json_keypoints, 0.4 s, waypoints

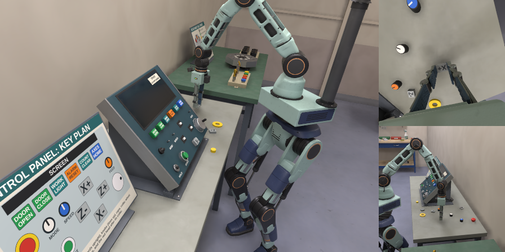R 308 -345 849, -1 0 -100, -82 -57 1, 31. Base. Camera 991 962 1480, -39 -79 -47, -91 40 9
{"arm": {"points": [309.1, -344.6, 968.8, 329.3, -329.9, 848.6, 287.3, -359.5, 848.9]}, "base": [0.0, 0.0, 0.000]}

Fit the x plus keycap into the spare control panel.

{"arm": {"points": [306.8, -189.9, 1012.4, 319.0, -174.2, 892.1, 294.4, -208.5, 892.6]}, "base": [0.0, 0.1, 0.000]}
